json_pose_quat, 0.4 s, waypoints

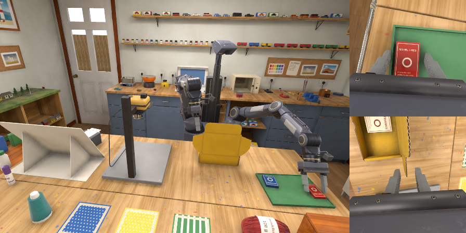R 596 -142 218, 20 18 -96, 98 0 21, 30. L 757 402 28, 58 4 -81, 7 -100 0, 70. Base. Camera 1434 -185 627, -92 -9 -39, -11 99 3
{"right": {"position": [0.596, -0.142, 0.218], "rotation": [0.010, 0.694, 0.707, 0.136], "gripper": 0.030}, "left": {"position": [0.757, 0.402, 0.028], "rotation": [0.011, -0.951, -0.035, -0.307], "gripper": 0.070}, "base": [0.000, 0.000, 0.000]}

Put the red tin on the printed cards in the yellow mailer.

{"left": {"position": [0.758, 0.402, 0.026], "rotation": [0.013, -0.951, -0.035, -0.307], "gripper": 0.023}}
